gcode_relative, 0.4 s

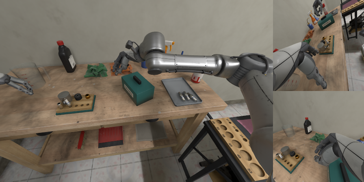R 621 24 347, -8 58 -81, 98 21 5, 7, tips 17 40 133, 25 63 135, 7 64 134, -11 43 69. L 539 474 302, 1 0 -100, -58 82 -1, 104, tips 9 10 133, 25 -112 135, 6 -113 135, -11 -113 131. Base. Head -8 42. Camera 138 -9 646, 73 -10 -67, -14 -99 0

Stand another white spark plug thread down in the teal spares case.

T1 G91 G1 X3.5 Y-69.3 Z-1.2 A-10.5 B-2.2 C11.6 S15.9
